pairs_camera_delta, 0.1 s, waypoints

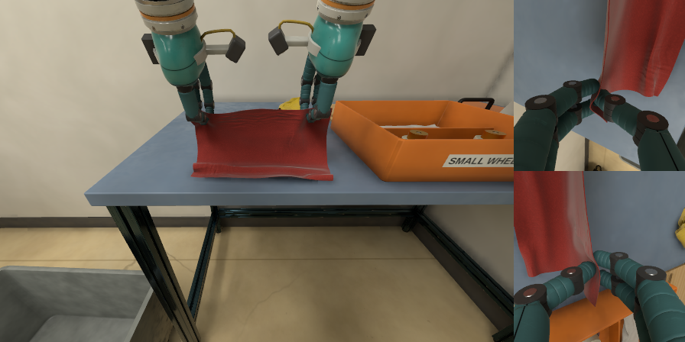R 99 -110 346, 1 49 87, -1 -87 49, 0, tips 0 -12 144, 12 1 146, -12 2 147. L -100 -100 348, -1 49 87, 1 87 -49, 0, tips 0 2 146, 12 -8 148, -12 -7 146. Base. Head 0 32. Camera 199, 0 -85 -53

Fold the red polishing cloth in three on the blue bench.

R: position x=+0 y=+1 z=+21 rotation rx=+0.6 ry=-0.8 rz=+0.1 thumb thumb_x=+0 thumb_y=+10 thumb_z=-4 index index_x=+0 index_y=-11 index_z=-6 middle middle_x=+0 middle_y=-11 middle_z=-6 | L: position x=+0 y=+2 z=+23 rotation rx=+0.0 ry=+0.4 rz=+0.3 thumb thumb_x=+0 thumb_y=-15 thumb_z=-8 index index_x=+0 index_y=+16 index_z=-7 middle middle_x=+0 middle_y=+11 middle_z=-5 | base forward=+0 left=+0 turn_left=+0.0 | head pan=+0.1 tilt=+0.0
